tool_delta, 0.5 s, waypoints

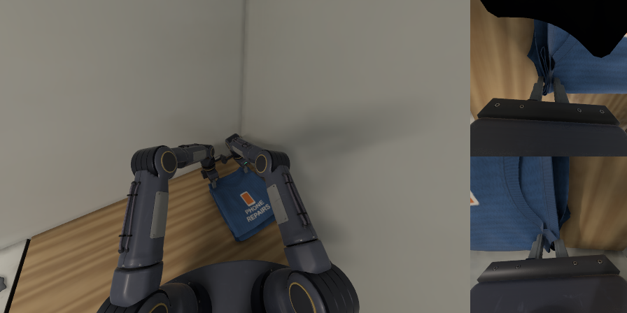R 57 724 607, 29 96 -1, -51 16 84, 21. L -121 726 502, 8 99 -14, 51 -16 -84, 20. Base. Head -6 45. Camera 795, 0 71 70, 100 0 0

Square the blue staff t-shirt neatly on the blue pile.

R500507497491500502517 L500493497509500500518 B500500500 E501500
